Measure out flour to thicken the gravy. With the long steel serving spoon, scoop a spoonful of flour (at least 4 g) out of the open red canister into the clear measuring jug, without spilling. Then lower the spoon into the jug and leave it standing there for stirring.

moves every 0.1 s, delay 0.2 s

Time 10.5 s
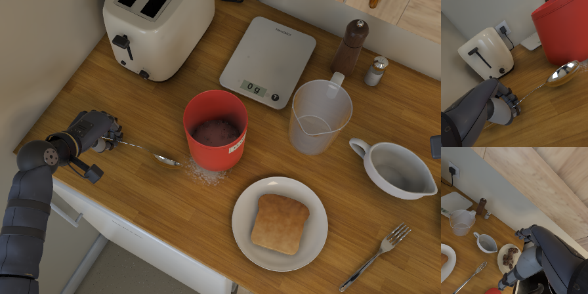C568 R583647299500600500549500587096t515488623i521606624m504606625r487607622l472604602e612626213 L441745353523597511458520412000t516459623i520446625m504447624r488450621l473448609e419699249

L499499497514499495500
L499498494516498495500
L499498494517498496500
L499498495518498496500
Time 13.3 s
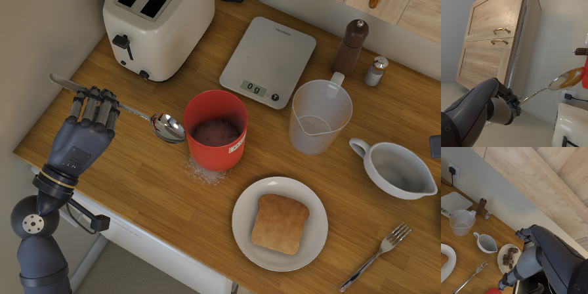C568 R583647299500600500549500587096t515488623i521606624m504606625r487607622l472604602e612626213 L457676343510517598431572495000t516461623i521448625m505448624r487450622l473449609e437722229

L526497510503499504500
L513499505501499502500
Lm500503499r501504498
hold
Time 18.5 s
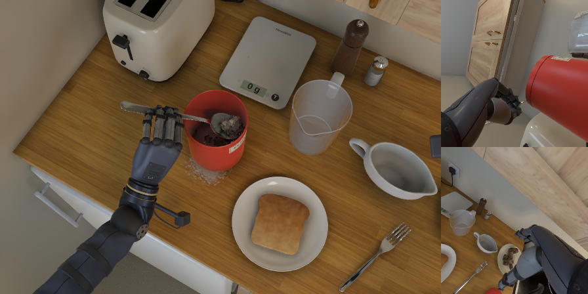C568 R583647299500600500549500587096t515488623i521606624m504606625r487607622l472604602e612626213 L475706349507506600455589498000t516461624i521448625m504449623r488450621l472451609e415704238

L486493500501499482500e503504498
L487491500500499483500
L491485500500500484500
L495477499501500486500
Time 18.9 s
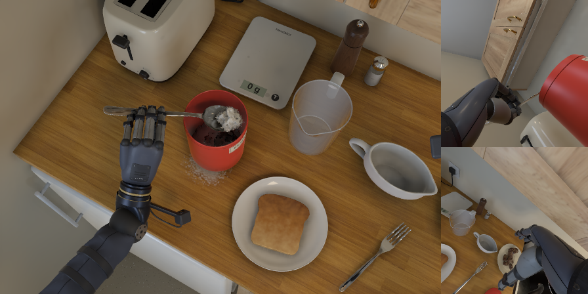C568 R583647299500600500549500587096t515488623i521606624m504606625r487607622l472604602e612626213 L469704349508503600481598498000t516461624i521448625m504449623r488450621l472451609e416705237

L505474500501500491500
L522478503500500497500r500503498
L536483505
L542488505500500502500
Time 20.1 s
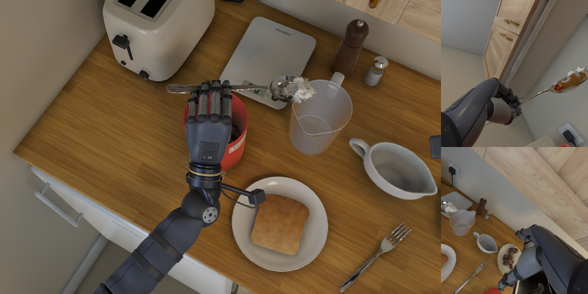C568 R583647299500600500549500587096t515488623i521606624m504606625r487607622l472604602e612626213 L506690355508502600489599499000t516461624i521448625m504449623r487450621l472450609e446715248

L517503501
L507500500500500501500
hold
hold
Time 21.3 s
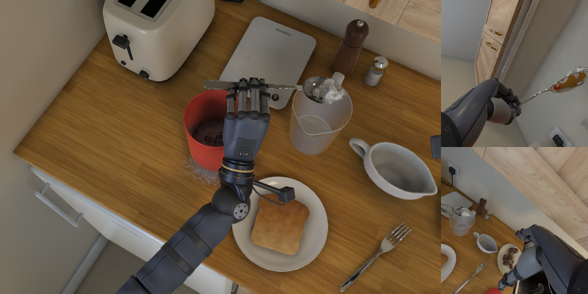C568 R583647299500600500549500587096t515488623i521606624m504606625r487607622l472604602e612626213 L517691356508503600478598498000t516461624i521448625m504449623r487450621l472450609e452716250

L508489500500500517500
L509490500499500517500
L511491500499500517500
L511491500499500517500
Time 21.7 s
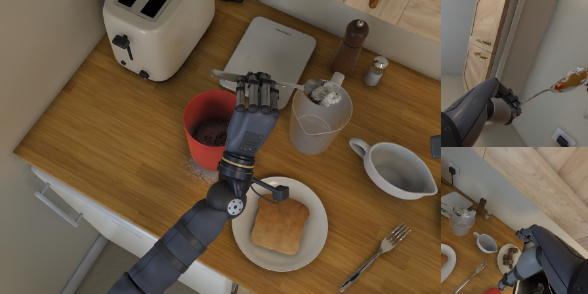C568 R583647299500600500549500587096t515488623i521606624m504606625r487607622l472604602e612626213 L520687357506506600456590497000t516461624i521448625m504449623r487450621l472450609e450715251

L512491500500501516500
L512491499500501515500e507498503
L514490499500500515500e489485518
L516490499500500516500e474470532
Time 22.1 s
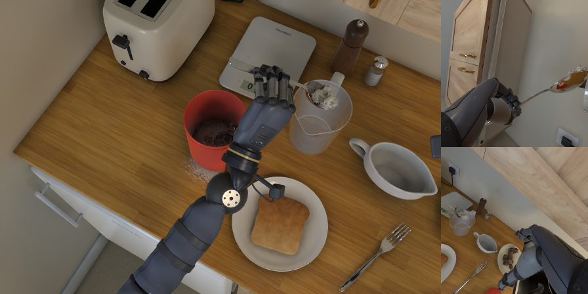C568 R583647299500600500549500587096t515488623i521606624m504606625r487607622l472604602e612626213 L526684357505509599435576497000t516461624i521448625m504449623r487450621l472450609e455716250

L516495501500500517500e473462536
L516497501499500518500m501504498r501502499
L517498500499500518500
L519497500499500517500e494460528
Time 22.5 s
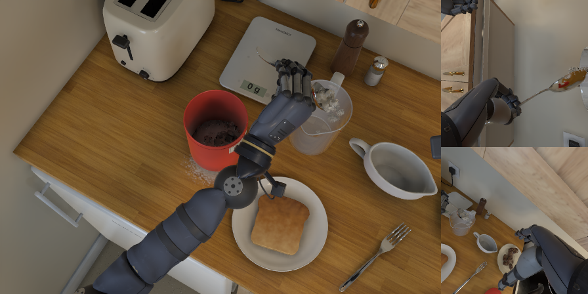C568 R583647299500600500549500587096t515488623i521606624m504606625r487607622l472604602e612626213 L533680357503509600418557497000t516461624i521448625m504449623r487450621l472451609e446701265

L520498500499500517500e499458527
L519499500499500517500e504461524
L517504500499501516500e509469519
L514509501499500513500e509477513
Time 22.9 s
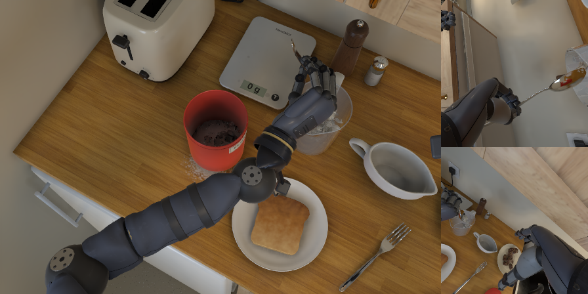C568 R583647299500600500549500587096t515488623i521606624m504606625r487607622l472604602e612626213 L541680357499511599406533496000t516461624i521448625m505449623r488450621l472451609e446684276

L510518500499500507500e508488507
L504528499499501500500e505501501
L500534499500501495500e502513495
L499534499500500493500
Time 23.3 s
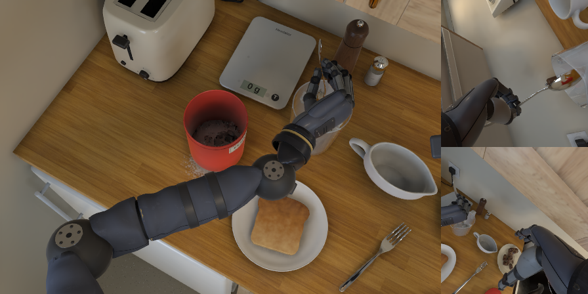C568 R583647299500600500549500587096t515488623i521606624m504606625r487607622l472604602e612626213 L546686357497511599402519495000t516461624i521448625m505449623r488450620l472451609e449679279

L500531499500500492500
L500529500500500491500
L501525499500500492500
L501519499501500494500e508520489
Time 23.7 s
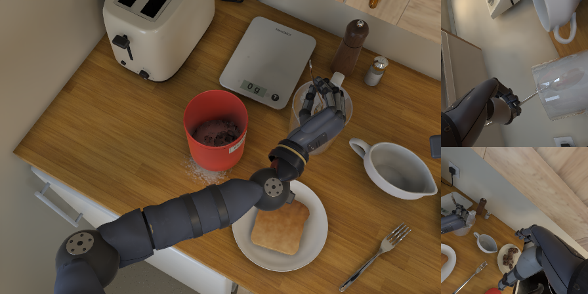C568 R583647299500600500549500587096t515488623i521606624m504606625r487607622l472604602e612626213 L546700357499512599404529496000t516461624i521448625m505449623r488450620l472451609e451689275

L501513500501500496500e507515491
L501509500500500498500
L501504500500500499500
Lt500487495m500504497r500501500
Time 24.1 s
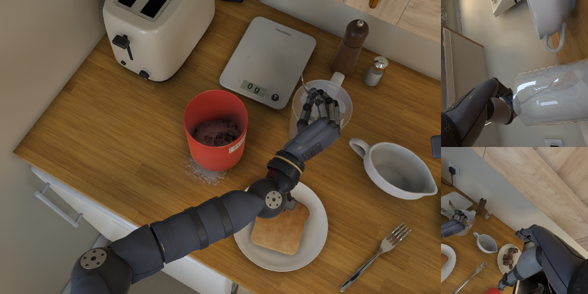C568 R583647299500600500549500587096t515488623i521606624m504606625r487607622l472604602e612626213 L546708357500511599407537496000t516461624i521448625m505449623r488450620l472451609e454695271

hold
hold
hold
hold
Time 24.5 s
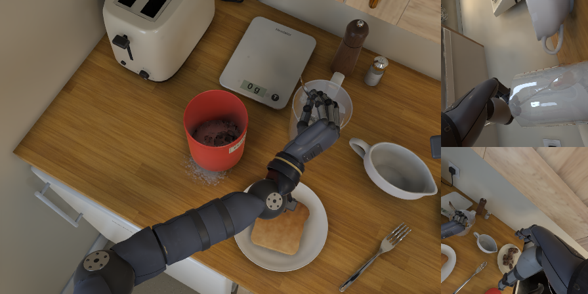C568 R583647299500600500549500587096t515488623i521606624m504606625r487607622l472604602e612626213 L547709357500511599407537496000t516461624i521448625m505449623r488450621l472451609e454696271

Lt500488496m500504498
Lt500494498i500504499m500502499
L499499500t500501500i500499500m500499500r500499500
L498497500500500499500t500502500i500498500m500498500r500498500l500498500
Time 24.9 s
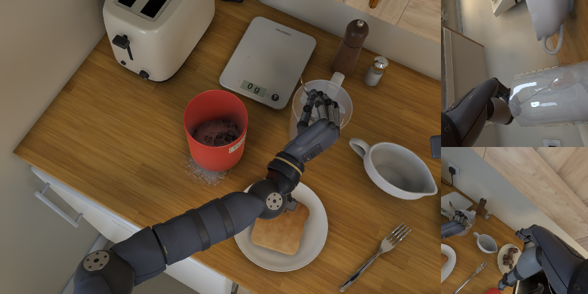C568 R583647299500600500549500587096t515488623i521606624m504606625r487607622l472604602e612626213 L547709357500511599407537496000t516461624i521448625m504449623r488450621l472451609e454695271

L496495499500500498500t500502500i500497500m500497500r500497500l500496500
L491494499501500496500t500503500i500496500m500496500r500496500l500495500
L487495500501500494500t500508500i500489500m500491501r500492500l499488500
L485496500500500492500t499516500i500483499m500485501r500481501l500479500
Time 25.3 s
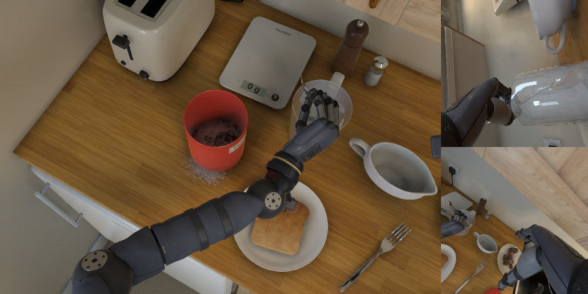C568 R583647299500600500549500587096t515488623i521606624m504606625r487607622l472604602e612626213 L545708357501511599408539496003t516464624i522445626m504446623r488447621l473448609e452695271

L484497499500500491500t499523500i500477500m500476502r500478501l499477501
L484500499500500491500t499526500i500474500m500473501r500476501l501473499
L485500500501500492500t500524501i499474500m500472501r500476501l500475496
L489500500501500495500t501521500i499480500m500475500r500472500l500479492
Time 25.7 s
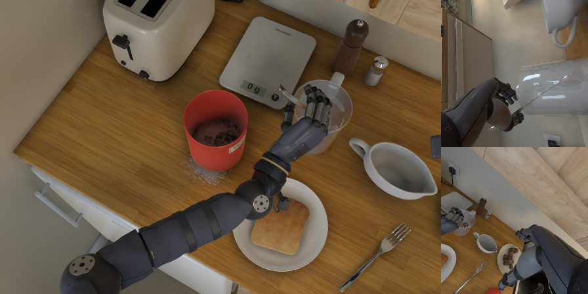C568 R583647299500600500549500587096t515488623i521606624m504606625r487607622l472604602e612626213 L538706357502511599414550496045t515484624i522423625m504424625r488426622l472423610e447696269

L493500499500500497500t500516498i500485498m500484500r500480499l500487494
L497499496r500489498
L499498491l500495497
L499493482i500497499m500499500l500498499
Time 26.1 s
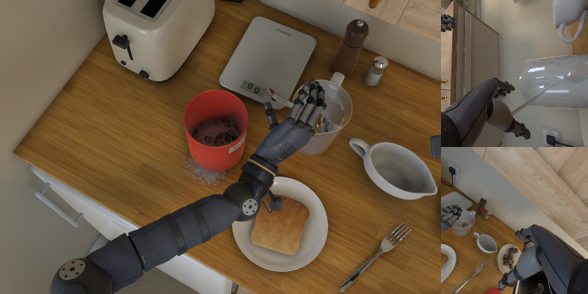C568 R583647299500600500549500587096t515488623i521606624m504606625r487607622l472604602e612626213 L534706357503510599417556497096t515510624i521397625m504395626r488395622l472399604e444697268

L499488473
L499481464
L499475458
L499471458
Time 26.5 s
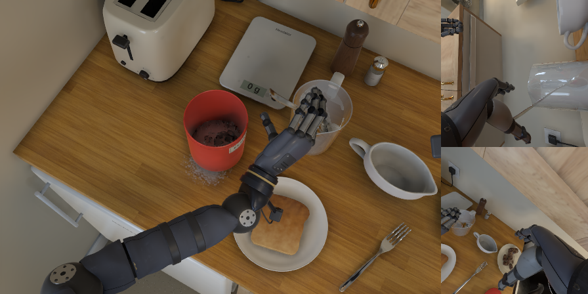C568 R583647299500600500549500587096t515488623i521606624m504606625r487607622l472604602e612626213 L534702347503510599418556497096t515512623i521396625m504394626r488393621l472396602e438697265

L499470462
L500475472
L500483482
L500492491
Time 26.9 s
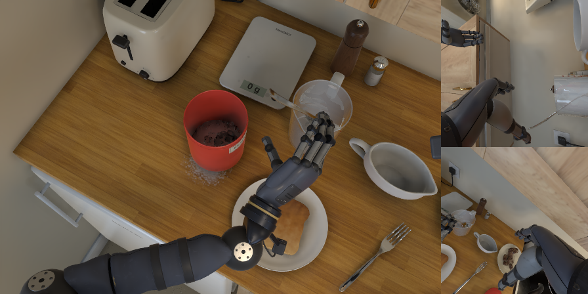C568 R583647299500600500549500587096t515488623i521606624m504606625r487607622l472604602e612626213 L533690330503510599417556497096t515513623i521396625m504394626r488393621l472396602e432695264

hold
L500500500
hold
hold
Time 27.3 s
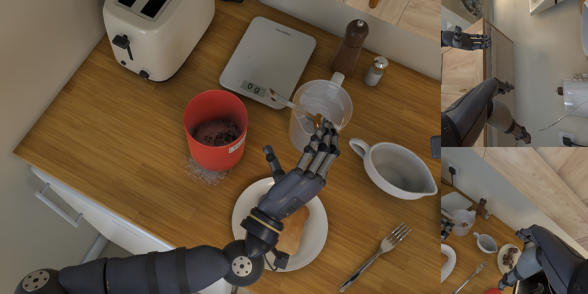C568 R583647299500600500549500587096t515488623i521606624m504606625r487607622l472604602e612626213 L533687327503510599417556496096t515513623i521396625m504394626r488393621l472396602e432695264

hold
hold
hold
hold
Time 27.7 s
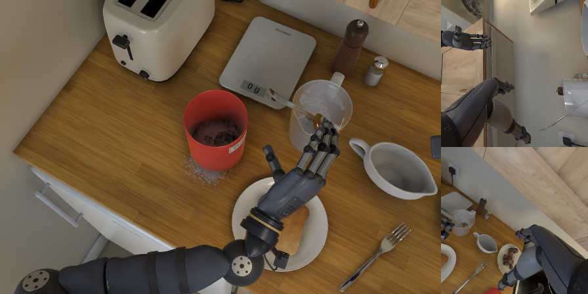C568 R583647299500600500549500587096t515488623i521606624m504606625r487607622l472604602e612626213 L533687327503510599417556497096t515513623i521396625m504394626r488393621l472396602e432695264

hold
hold
hold
hold
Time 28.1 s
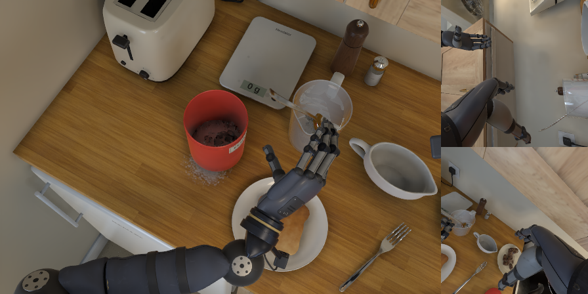C568 R583647299500600500549500587096t515488623i521606624m504606625r487607622l472604602e612626213 L533687327503510599417556497096t515513623i521396625m504394626r488393621l472396602e432695264

done
